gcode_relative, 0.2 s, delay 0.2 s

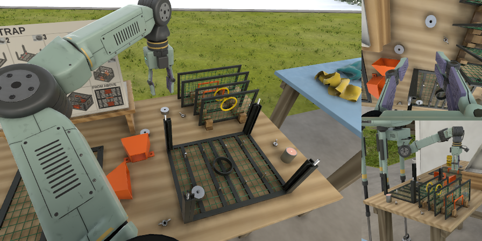R 752 -189 195, 0 0 -100, 0 -100 0, 54. Base. Head -24 44. Camera 231 -33 549, 66 -29 -69, -41 -91 0

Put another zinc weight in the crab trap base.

G91 G1 X21.5 Y-8.5 Z-25.1 A0.0 B0.0 C0.0 S65.5
